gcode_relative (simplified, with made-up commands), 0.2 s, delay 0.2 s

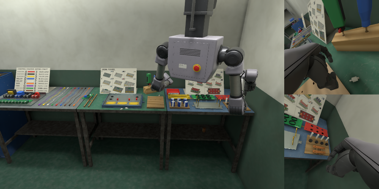R 460 -310 1006, 0 -1 -100, 100 0 0, 3, tips 15 33 124, 22 60 126, 5 43 75, -11 40 66, -27 38 60. L 447 525 845, 11 6 -99, 22 -97 -3, 16, tips 15 -25 109, 23 -68 110, 5 -43 74, -11 -40 66, -27 -38 59. Base. Camera -1125 -357 1599, 76 51 -40, 55 -83 -1

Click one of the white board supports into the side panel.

T1 G91 G1 X0.0 Y0.0 Z0.0 A0.0 B0.0 C0.0 S3.6
T2 G91 G1 X6.1 Y-7.6 Z-10.9 A-0.1 B-0.4 C1.2 S11.1
T2 M100 (thumb) 0.0 -3.2 0.1
